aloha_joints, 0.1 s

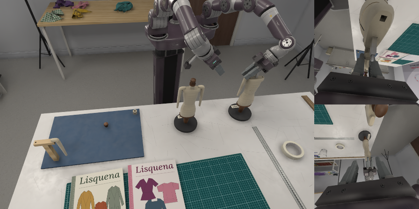R joints 9 45 1 61 -141 -82 72, 577 -125 423, 0 64 -77, -100 -1 -1, 52. L joints 4 61 -4 62 -141 -80 57, 569 89 311, -17 -63 -76, 97 -26 0, 18. Torso joints 873. Base. Camera 1146 -667 975, -62 28 -73, 40 92 1
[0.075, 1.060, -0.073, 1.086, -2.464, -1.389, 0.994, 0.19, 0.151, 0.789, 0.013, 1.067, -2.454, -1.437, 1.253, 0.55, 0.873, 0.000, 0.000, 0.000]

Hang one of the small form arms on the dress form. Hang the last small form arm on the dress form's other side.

[0.074, 1.071, -0.063, 1.088, -2.461, -1.369, 0.980, 0.09, 0.151, 0.788, 0.013, 1.067, -2.454, -1.437, 1.252, 0.55, 0.873, 0.000, 0.000, 0.000]
